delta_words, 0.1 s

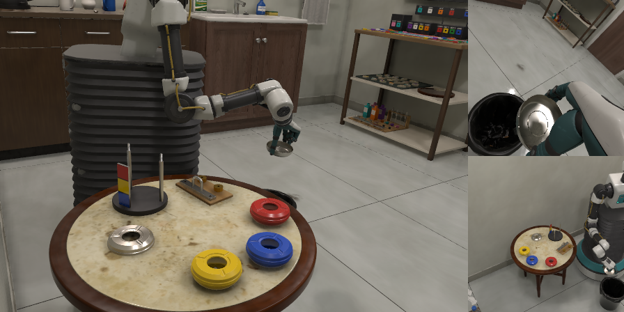R 198 510 1356, -7 99 10, 57 -4 82, 92, tips 15 -8 124, 23 100 126, 6 99 126, -10 42 56, -22 42 51. Base. Camera 1030, 2 38 93, 100 -6 0

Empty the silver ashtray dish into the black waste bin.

R left 14 down 22 away 31 tipaway 9 cw 6 tipleft 10 close 15t500522503i499490502m500489500r500500500l501499501 B500500500
